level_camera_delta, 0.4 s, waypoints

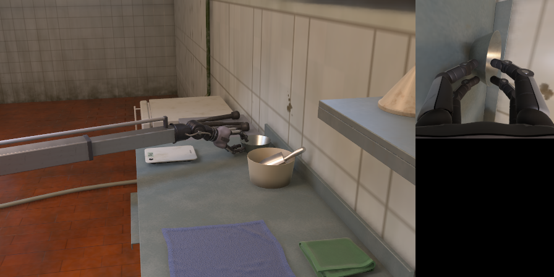R 144 664 1817, 82 40 41, 35 -92 18, 21, tips 19 -19 146, 18 18 146, -18 18 146, -18 -18 146. Camera 713, 0 33 94, 100 1 0

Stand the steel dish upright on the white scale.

R502509501498500504497t500503500i500500500m500500500r500501500
